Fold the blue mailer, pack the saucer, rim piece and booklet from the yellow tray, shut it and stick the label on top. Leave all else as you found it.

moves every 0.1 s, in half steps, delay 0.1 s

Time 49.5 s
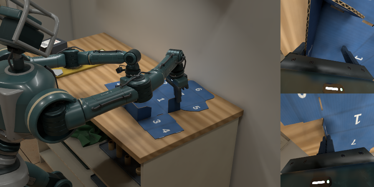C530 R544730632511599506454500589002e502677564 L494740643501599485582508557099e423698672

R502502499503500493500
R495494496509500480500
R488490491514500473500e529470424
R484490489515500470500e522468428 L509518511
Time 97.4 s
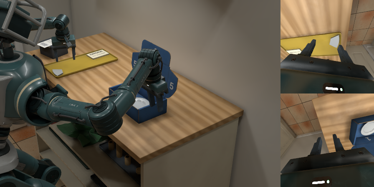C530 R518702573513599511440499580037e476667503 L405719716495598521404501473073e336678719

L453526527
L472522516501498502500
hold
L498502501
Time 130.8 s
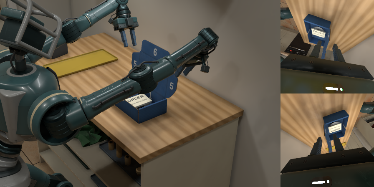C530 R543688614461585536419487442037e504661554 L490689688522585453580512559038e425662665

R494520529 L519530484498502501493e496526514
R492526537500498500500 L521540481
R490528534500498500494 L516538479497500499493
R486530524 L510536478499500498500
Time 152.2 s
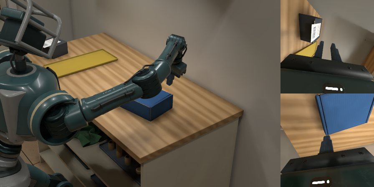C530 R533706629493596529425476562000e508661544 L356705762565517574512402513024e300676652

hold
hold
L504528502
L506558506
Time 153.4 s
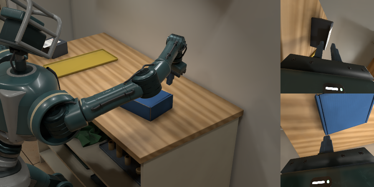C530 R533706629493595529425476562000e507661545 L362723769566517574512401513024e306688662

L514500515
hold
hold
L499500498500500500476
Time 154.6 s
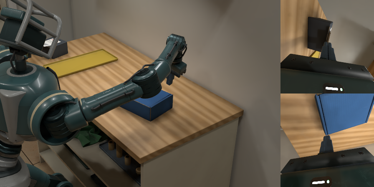C530 R533706629493596529425476562000e507661545 L364722771565517574512401513000e307688664

L486464473
L505454457
L532444439
L560450420
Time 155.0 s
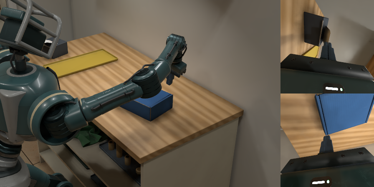C530 R533706629493596529425476562000e507661545 L365712762565517574512402513000e301682655

L580464411
L589474408
L592480408
L595486409
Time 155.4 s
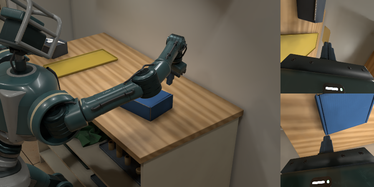C530 R533706629493596529425476562000e507661545 L382705743565517574512402513000e298685647

L599490411
L616492425
L637492440
L654494453
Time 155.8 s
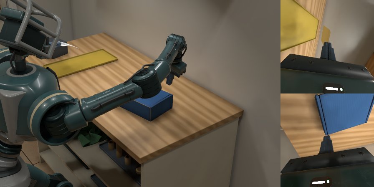C530 R533706629493596529425476562000e507661545 L407703727565517574511401513000e303693655

L659496459498500501500
L651496453
L636498443
L620500429
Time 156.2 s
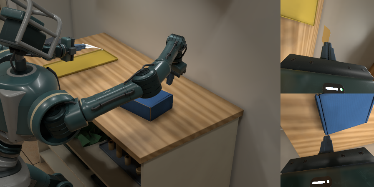C530 R533706629493596529425476562000e507661545 L435702718565518574512402513000e321687677

L608500420e650446565
L598502410e647450548
L587500404e650460530
L576504397e650474514
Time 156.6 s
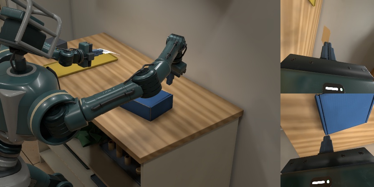C530 R533706629493596529425476562000e507660545 L457703701565518574512402513000e351676691

R499498503 L565502390e650480497
R495488515 L554504380e650488483
R491480528 L547504375e649496470
R488496542 L541506373e647506455
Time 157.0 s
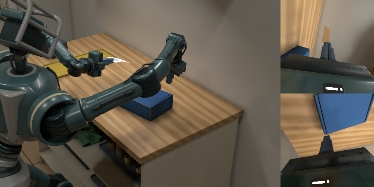C530 R532704631493595529425476562000e507660546 L470703677565518574512402514000e383671691

R487522545 L545506376e642512441
R488534539 L565506390e630516430
R492530530 L582508407e611514425
R497518518 L584510422
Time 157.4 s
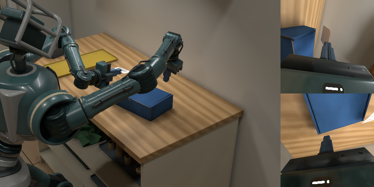C530 R530708640493596529425476562000e504662555 L481704653565518574512402514000e412674679

L574510433
L561510445
L547508458
L528506476
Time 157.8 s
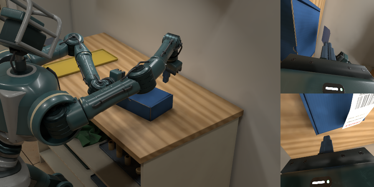C530 R530710641493596529425476562000e503664557 L496707639565518574512402514000e428677665

hold
hold
hold
L502518499
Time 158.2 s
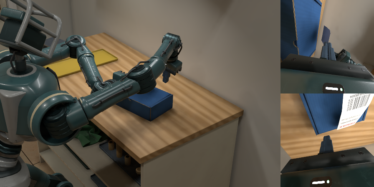C530 R530710641493596529425476562000e503663557 L498707637565518574512402514000e431678662

R495502503 L502538496500502500500
R470508520 L501546495
R445516540e487494522 L499540494e507518491
R432528550 L494536494e508514490
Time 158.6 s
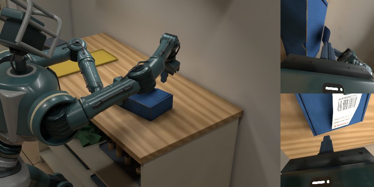C530 R526711644493595529425476562000e503664558 L498714636566518573512402513000e432682661

R435538548 L493530492
R450548534 L494526494
R467546522 L497520495
R484538512 L498512497
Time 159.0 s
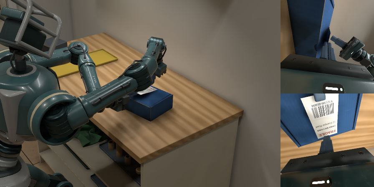C530 R514719653493596529425476562000e500665564 L497720635566518573512402513000e433685660

R492528507
R498514501
hold
R500506500500500500500
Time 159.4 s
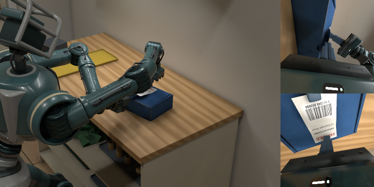C530 R512723654493595529425476562000e500668565 L497721635566518573512402513000e433686659

hold
L500500500500500500510
L500498500500500500508
L500494500500500500511
L500492500
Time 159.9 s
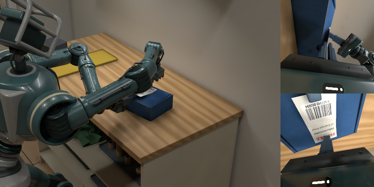C530 R512723654493595529425476562000e500668565 L497721635566518573512402513010e433686659

L497494499
L490496494
L480496486e506486494
R500508500 L475498482e513454478
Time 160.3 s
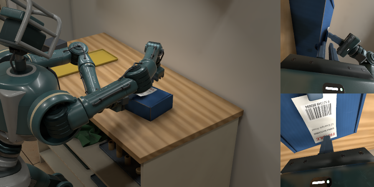C530 R512723654493595529425476562000e500668565 L496720634566518573512402513012e433684659

R500510500 L471496487498500501500e512432477
L459486517491502508500e483432515
L444476551482504517500e443424561
R499500498 L438472576475504524500e408428592
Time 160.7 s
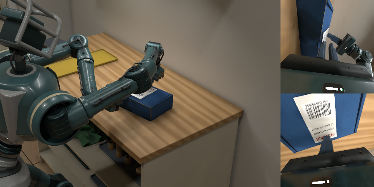C530 R512723654493595529425476562000e500668565 L490718633566521572514402515012e433674658

R494490494497500502500 L438468583472506528508e379444602
R479490476489500509500 L441468588472506528500e360456597
R464498459483500515500 L441468588474506527515
R471512466487500513500 L445468588475506524500
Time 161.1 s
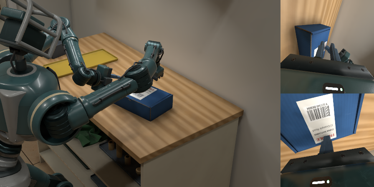C530 R509722651489596524426476563000e501666563 L475711652562549561535413534024e402660682

R486522485 L449470591477504523514
R498516497 L452472596485502514500
R499510498e498494504 L457472595494500506510
R499500498e497492502 L468480587
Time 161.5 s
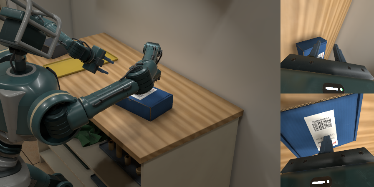C530 R506724648486597521427475564000e502667562 L466705669557564552547423544042e379661689

R494490494 L477488572
R482490478 L488494542
R470494464 L495496515
R476512472
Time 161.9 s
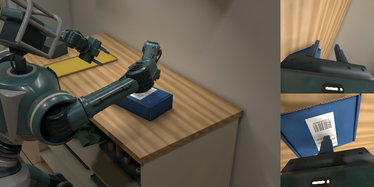C530 R505722646485597520427476564000e502665560 L460702683556565552547424544050e364665691

R491522489
R499520498
R500510500 L500502500
R499500498
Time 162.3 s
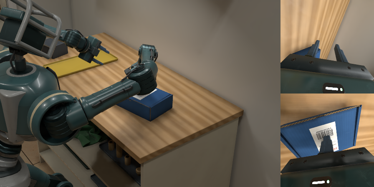C530 R502724642486597521427476564000e504664556 L460702683556565552547424544050e364664691

R494488494
R481486479e504480479
R471494466e508478470
R478514474
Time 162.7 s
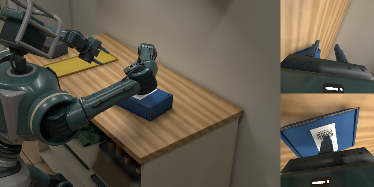C530 R499722639485597520427476564000e505661552 L460702684556565552547424544050e364664691

R491524489
R499520498
R499510498
R499494498
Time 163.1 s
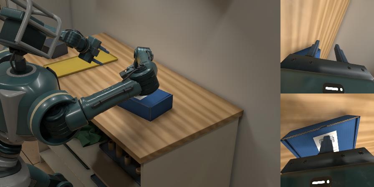C530 R497724637486597521427476564000e506662551 L460702683556565552547424544050e364664691

R501476497497500499511
R508456490498502497500
R514446480499502491520
R524450465497502488500
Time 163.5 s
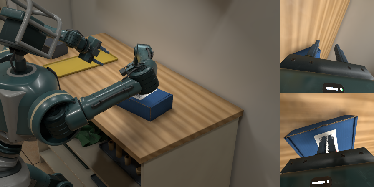C530 R498718635487597520427478565015e505658549 L460702684556565552547424544050e364665691

R530458457497502488515e498464462
R534464452497502488500
R534470447497500488514
R535474445497500488500
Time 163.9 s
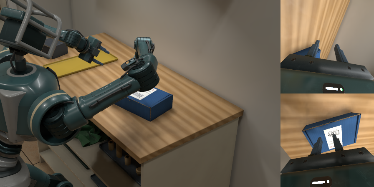C530 R503710628496598519426484566035e505653542 L460702683556565552547424544050e364665691

R537478445497502488507
R539478440496502486500e500482444
R541478436498502485500e499484440
R539478437498502485500e498488441
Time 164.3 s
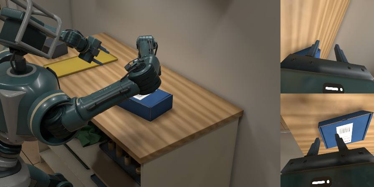C530 R511705616505598517426493566050e506650531 L460702684556565552547424544050e364665691

R536486444497502488500e498494450
R522492466
hold
hold
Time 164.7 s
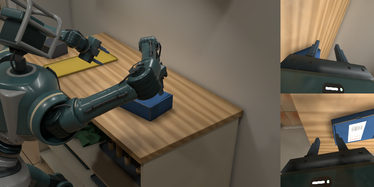C530 R518702604514598516426500567050e505648521 L460702683556565552547424544050e364664691

hold
hold
hold
hold
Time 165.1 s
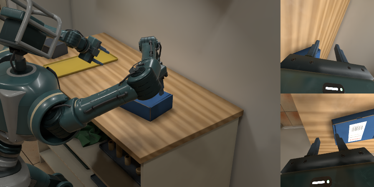C530 R518702604514598515426500567050e505648521 L460702684556565552547424544050e364664691

hold
hold
hold
hold
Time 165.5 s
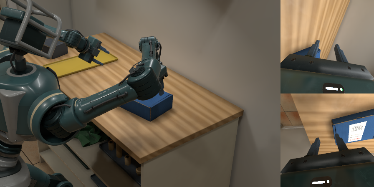C530 R518702604514598515426500567050e505648521 L460702684556565552547424544050e364664691

hold
hold
hold
hold
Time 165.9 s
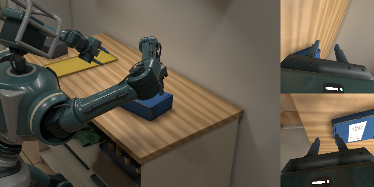C530 R518702604514598515426500567050e505648521 L460702684556565552547424544050e364664691

done
